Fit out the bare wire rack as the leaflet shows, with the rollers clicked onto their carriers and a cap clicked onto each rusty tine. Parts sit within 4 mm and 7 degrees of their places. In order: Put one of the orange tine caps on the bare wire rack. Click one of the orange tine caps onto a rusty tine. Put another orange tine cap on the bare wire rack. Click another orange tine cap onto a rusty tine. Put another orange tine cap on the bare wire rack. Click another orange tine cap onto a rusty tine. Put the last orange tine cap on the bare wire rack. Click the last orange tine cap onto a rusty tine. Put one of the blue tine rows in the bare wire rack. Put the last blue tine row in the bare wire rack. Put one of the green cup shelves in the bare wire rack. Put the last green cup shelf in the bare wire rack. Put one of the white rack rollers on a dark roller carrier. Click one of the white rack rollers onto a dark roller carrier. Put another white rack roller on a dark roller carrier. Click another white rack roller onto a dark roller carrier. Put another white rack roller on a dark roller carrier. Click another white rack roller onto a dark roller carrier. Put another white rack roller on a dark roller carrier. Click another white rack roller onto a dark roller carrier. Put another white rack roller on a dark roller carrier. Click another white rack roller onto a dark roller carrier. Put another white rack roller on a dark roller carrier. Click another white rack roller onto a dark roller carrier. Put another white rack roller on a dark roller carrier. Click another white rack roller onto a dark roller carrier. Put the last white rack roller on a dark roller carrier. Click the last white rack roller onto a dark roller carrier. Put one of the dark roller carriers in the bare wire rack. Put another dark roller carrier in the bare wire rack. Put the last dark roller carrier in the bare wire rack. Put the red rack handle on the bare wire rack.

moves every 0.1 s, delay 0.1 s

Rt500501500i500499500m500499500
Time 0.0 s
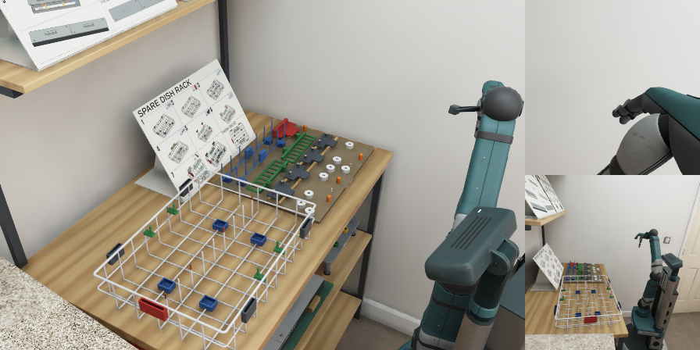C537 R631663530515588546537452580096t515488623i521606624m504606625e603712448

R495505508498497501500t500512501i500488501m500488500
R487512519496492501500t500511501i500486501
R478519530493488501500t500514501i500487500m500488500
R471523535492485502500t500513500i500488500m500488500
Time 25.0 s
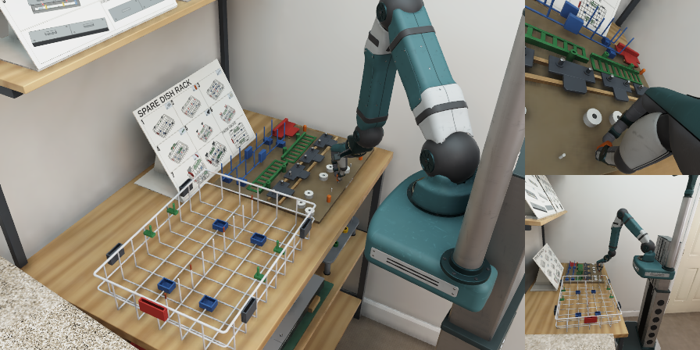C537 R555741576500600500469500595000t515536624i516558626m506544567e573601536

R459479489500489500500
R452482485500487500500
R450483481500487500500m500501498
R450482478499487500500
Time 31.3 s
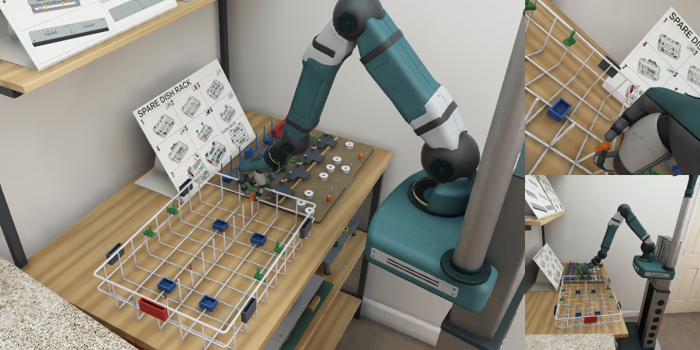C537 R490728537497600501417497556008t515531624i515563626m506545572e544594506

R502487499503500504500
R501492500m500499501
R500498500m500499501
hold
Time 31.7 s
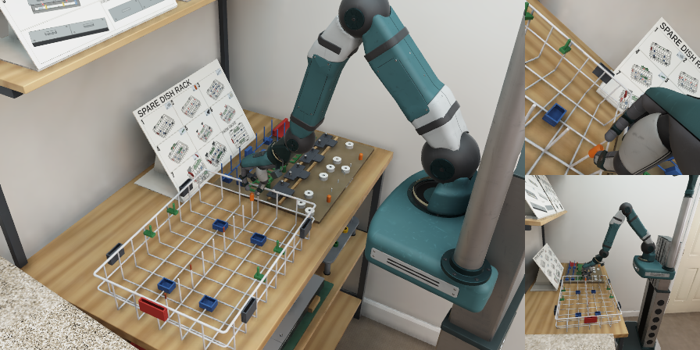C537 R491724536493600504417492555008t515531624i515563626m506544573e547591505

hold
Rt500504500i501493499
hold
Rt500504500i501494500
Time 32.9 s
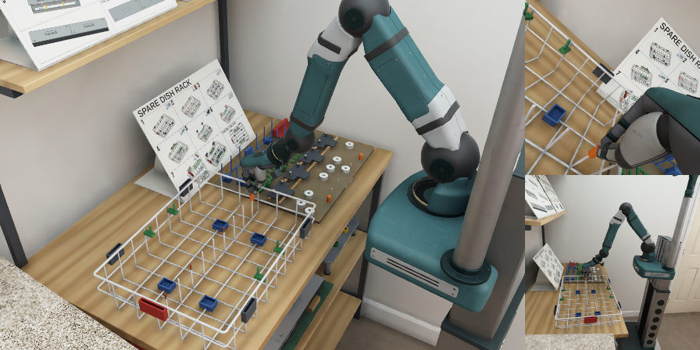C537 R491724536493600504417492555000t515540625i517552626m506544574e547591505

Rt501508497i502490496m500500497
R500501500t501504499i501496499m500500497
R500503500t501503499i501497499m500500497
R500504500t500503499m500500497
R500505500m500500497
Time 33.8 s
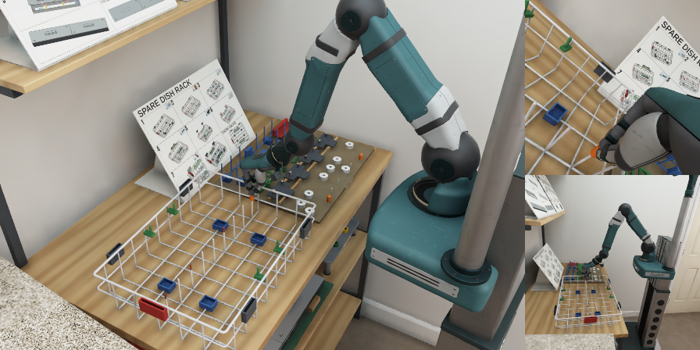C537 R490726537492600504417492555000t515538625i518548625m506544569e545593506

R501505499
R501502499m500500501
R501499500t501510498i501493498
R501496500
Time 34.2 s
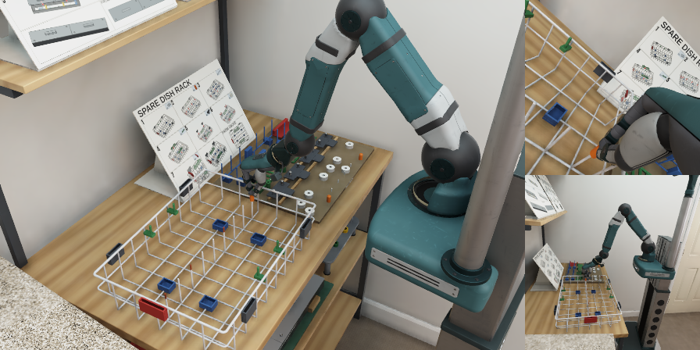C537 R490726537492600504417491555000t515538624i518548625m506544570e545593505

R500495500t501509498i500495498
Rt501509497i500493497
R500499500t501510497i500491497m500500499
Rt501511496i501490496
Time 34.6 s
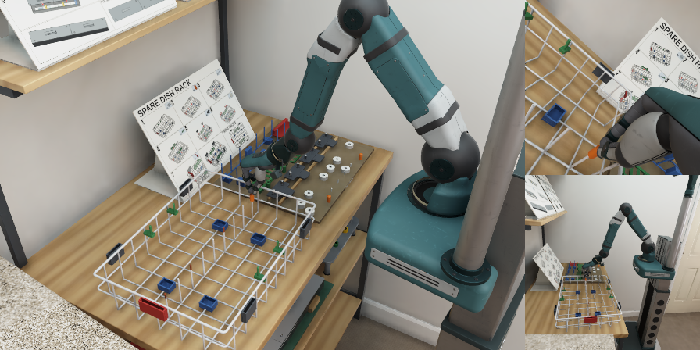C537 R491724537492600504417492555000t515540625i517551625m506544571e547592505

Rt502511496i502489496
R500500500499500499500t502509497i502491497
R499500500497500496500t501501499i500500499m500500502
R499500500497500496500t501492500i498511501m500500504
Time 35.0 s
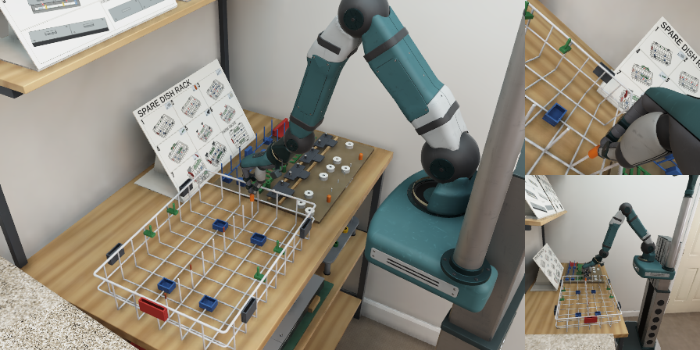C537 R491724536494600503417493555000t514541624i517551626m506544570e547592505

R499500500t501489500i498514501m500500504
Ri498513500
Rt500495500
R500502500i500503499
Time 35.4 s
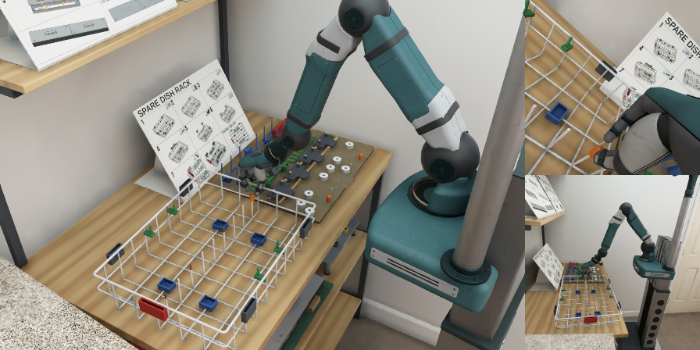C537 R490724536497600501417497556007t515531624i515562626m506544574e547591504

R500504500
R500506500
R500508500
R501509500
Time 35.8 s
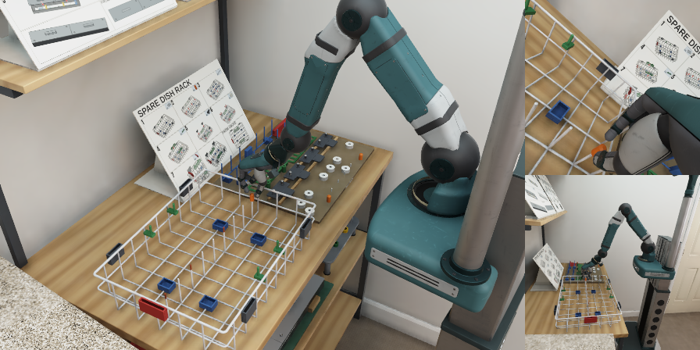C537 R490726536497600501417497556008t515530624i515564625m506544574e546592505

R501508500
R500506500
hold
hold
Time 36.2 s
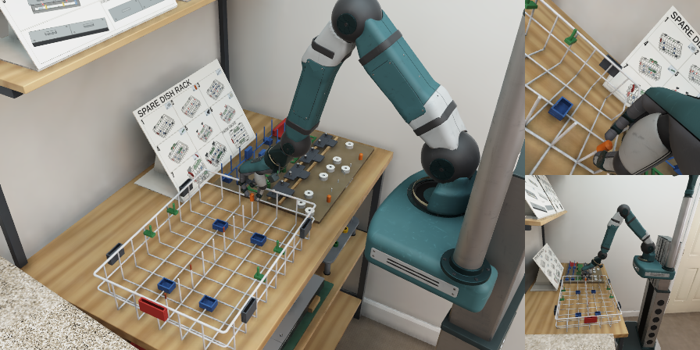C537 R490729536497600501417497556008t515530624i515564625m506544574e544595506

hold
Rt500505500i500495500
hold
Rt500505500i500495500
Rt500504500i501494500
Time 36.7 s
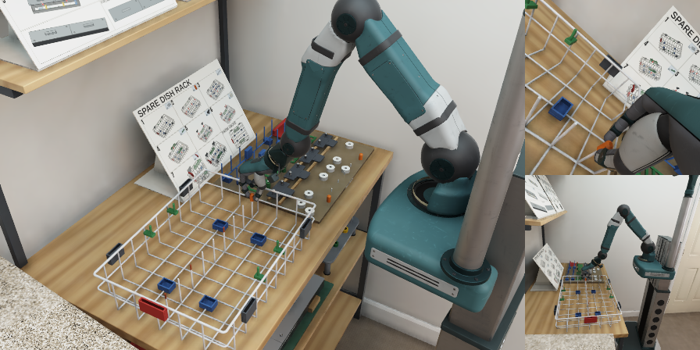C537 R490729536497600501417497556003t515533624i515560626m506544574e544595506

Rt500499500i501494500
Rt500501499i500498499m500500499
Rt500502499m500500498
hold
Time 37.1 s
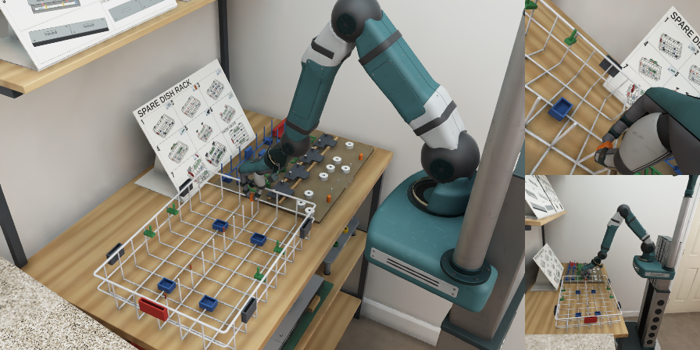C537 R490729536497600501417497556002t515534624i516558626m506544574e544595506

R501500500m500500498
hold
Rt500501500
hold
R500499500
R500498500
R500497500
R500497500
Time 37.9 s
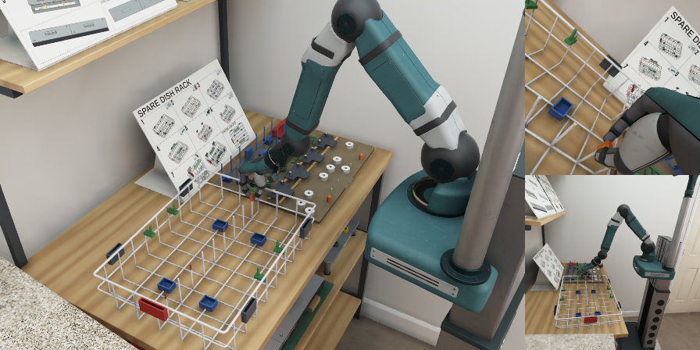C537 R490729536497600501417497556002t515534624i516559626m507544572e544595506

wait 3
R501499500t500501500i500499500
Rt500501500i500501500
Rt500498500i500502500
Rt500495500i500504500
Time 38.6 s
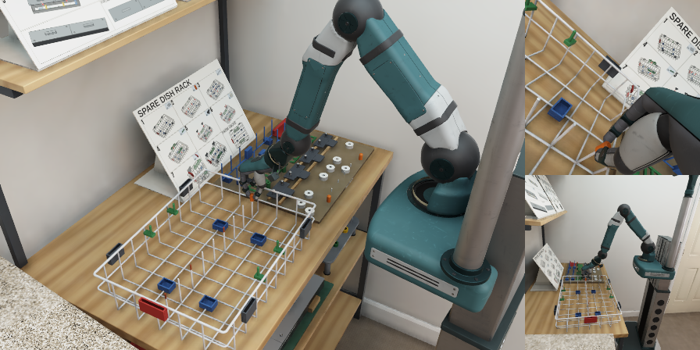C537 R490728536497600501417497556002t515534625i516560626m507544572e544594506

Rt500493500i499506500m500500501
Rt500496500m500500502
Rt500498500
Ri500501500
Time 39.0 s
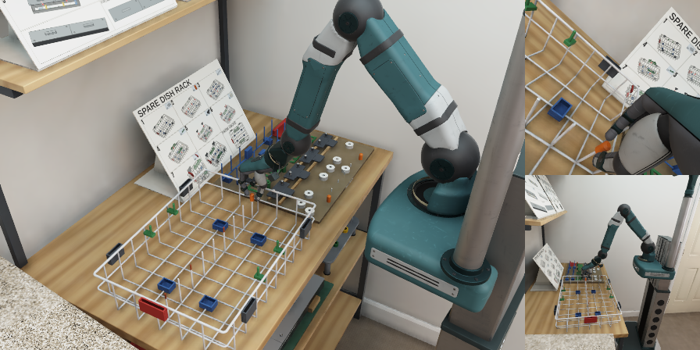C537 R491728536497600501417497556011t515529624i515565626m507544573e544594506

Rm500500501
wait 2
R502487505500501500500
R506476512499503499500
R516477525499507499500
R525486537500511500500
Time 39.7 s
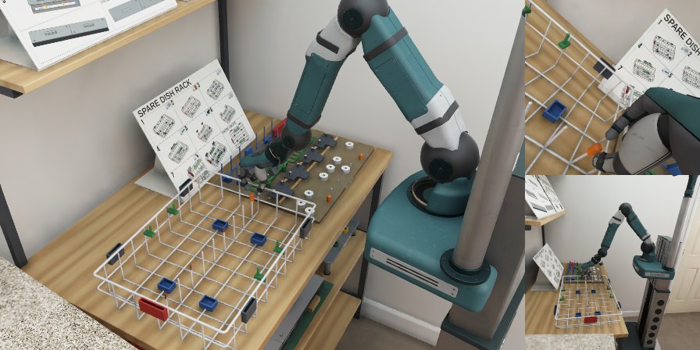C537 R491723538497600501418497557011t515528624i515565626m507544574e548591505

R530492544500512500500
R533493545500512499500
R536493543500513499500
R538493542500513500500
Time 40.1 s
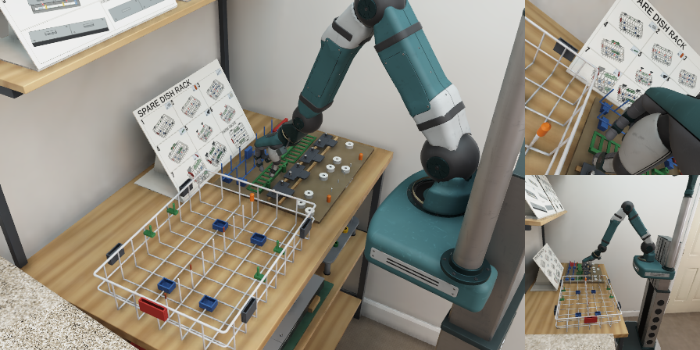C537 R502719554498600500428498569011t515528624i515565626m507544574e556588509

R540493541500513499500
R542495540500512499500
R544498538501512499500
R545502537501512499500
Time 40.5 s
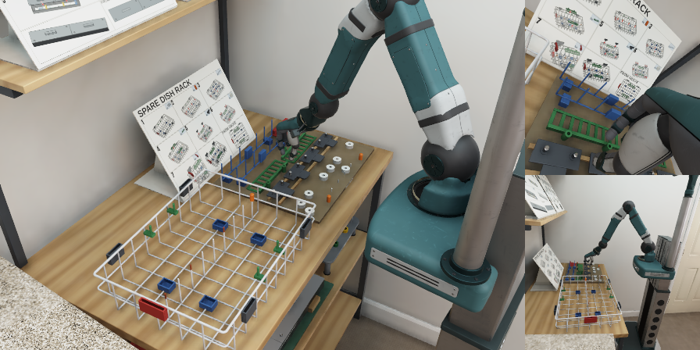C537 R516716568498600500440499580011t515528624i515565626m507544574e564587514

R545507536500512499500
R544512535500512499500
R544515534500512500500
R544517532500512500500
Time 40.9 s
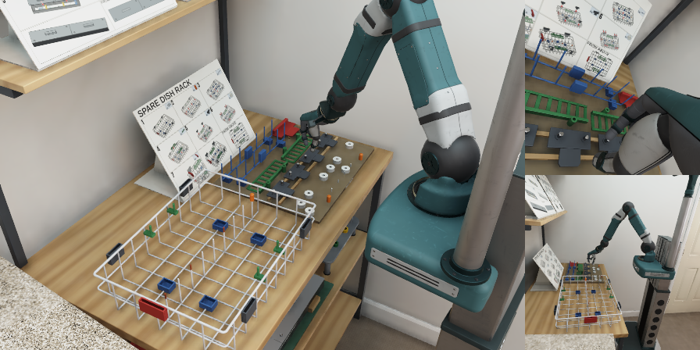C537 R535719584499600500457499590011t515528624i515565626m507544574e570589521

R546519530500511499500
R547519529500511499500
R547519526500511499500
R548518524501511499500
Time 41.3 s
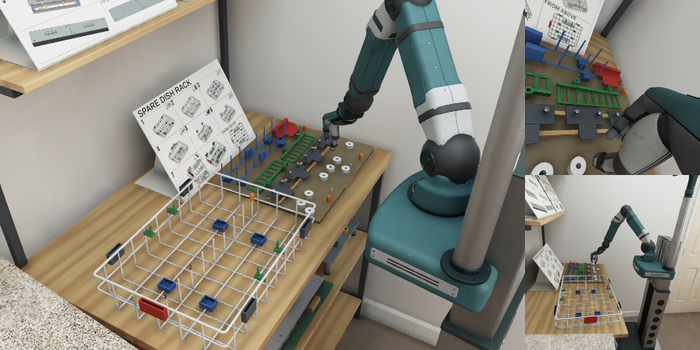C537 R552726596499600500472500596011t515528624i515565626m507544574e576595531

R548518522501510499500
R547517519500510499500
R542515515500509500500
R535512511500507500500
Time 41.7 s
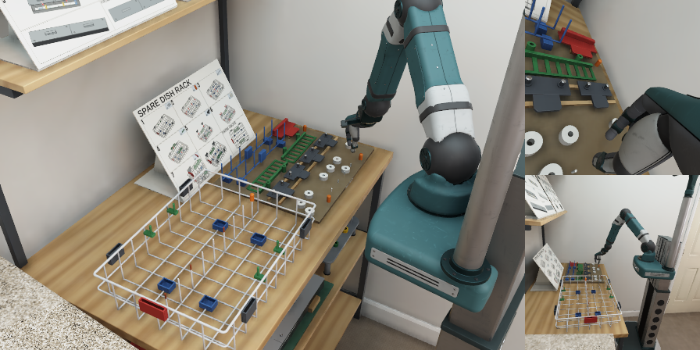C537 R571733605500600500486500599011t515528624i515565626m507544574e584601539

R521507506
hold
R502500500501500500500
hold
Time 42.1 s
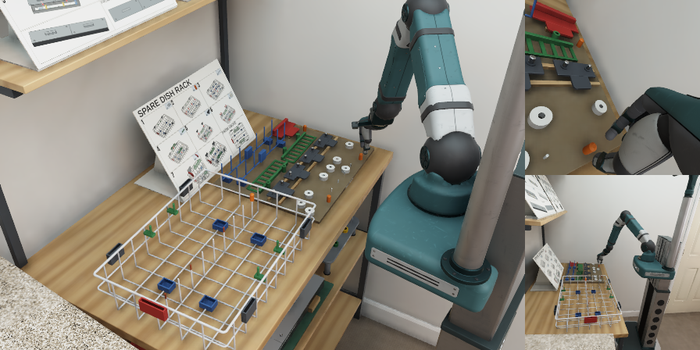C537 R580737608500600499493501600011t515528624i515565626m507544574e588604542

R501499500500500500500
hold
hold
R496507501500499500500
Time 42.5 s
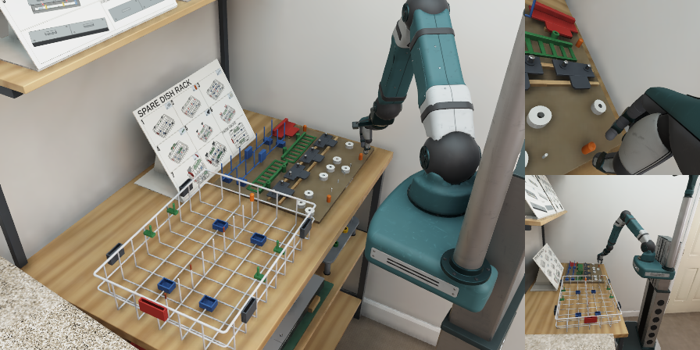C537 R580736608500600500493500600011t515528624i515565626m507544574e589604542

R493514502
R494519501500499500500
R497518500
R499511500
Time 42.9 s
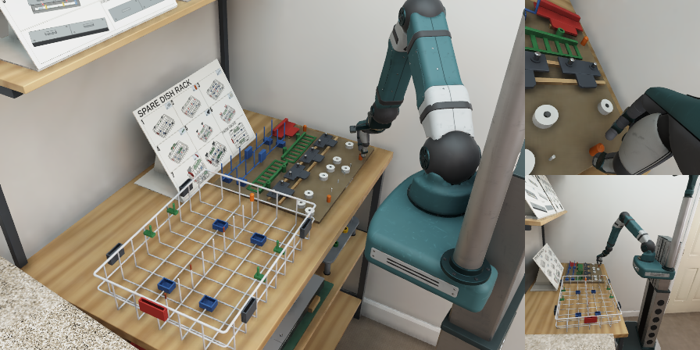C537 R578740609500600500492500600011t515528624i515565626m507544574e587608545

R500504500
hold
hold
Rt500505500i501494500
hold
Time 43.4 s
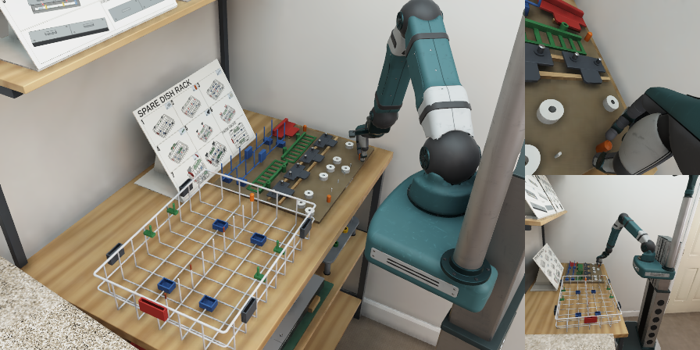C537 R578744609500600500492500600011t515528624i515565626m507544574e587610546

Rt500505500i500493500
Rt500505500i500493500
Rt500505500i501493500
Rt500501500i501497499
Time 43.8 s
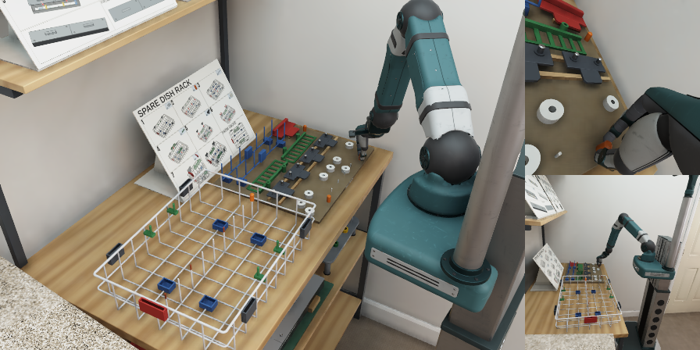C537 R578744609500600500492500600002t515534625i516558626m507544574e587610546

R500500499t500505498i501493497m500500499
Rt501509497i501491496m500500497
Ri501492497
Rt501510497i502492497m500500497
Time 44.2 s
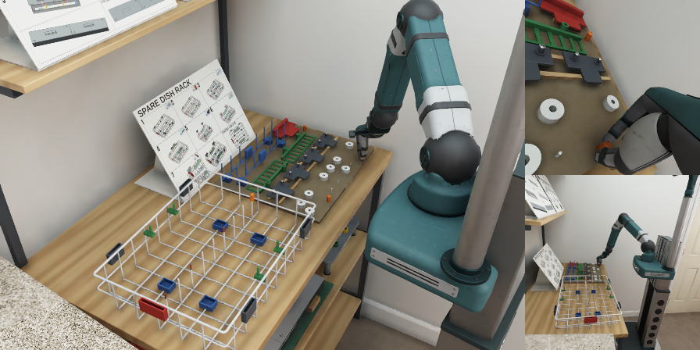C537 R578744609500600500492500600001t515534625i516556626m507544573e587610546

Rt501509497m500500497
Rm500500497
hold
R499493500i501491497m500500497
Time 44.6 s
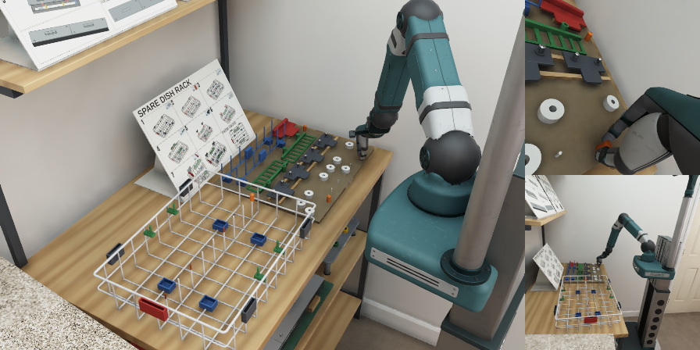C537 R578744609500600500492500600000t515535624i517557626m507544569e587610546

R498482499
R489476494500497500500
R473478485500494500500t501508498m500500497
R460484477500491500500
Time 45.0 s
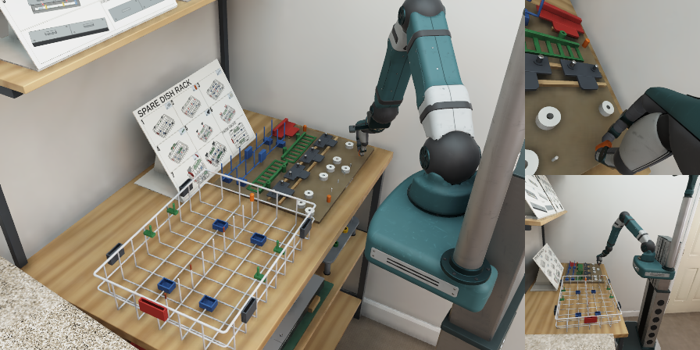C537 R577738608500600500490500600000t515535624i517557626m507544566e587606543

R455487472500489500500
R454488469500488500500m500501498
R455487466500488500500
R456487464499489500500
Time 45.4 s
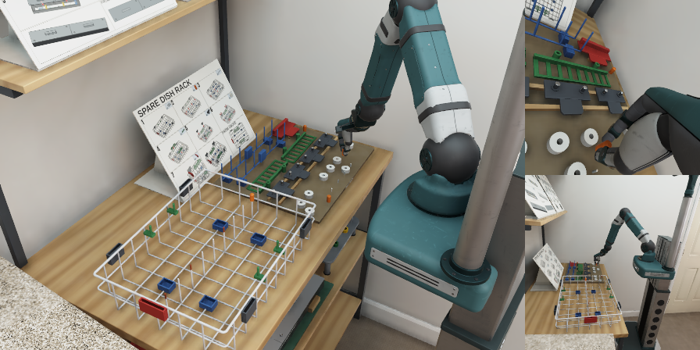C537 R560732597500600500476500597001t516535624i517556626m507544564e579599536

R457487462499489500500
R459487460500488500500
R461487458500488500500
R463487456500488501500
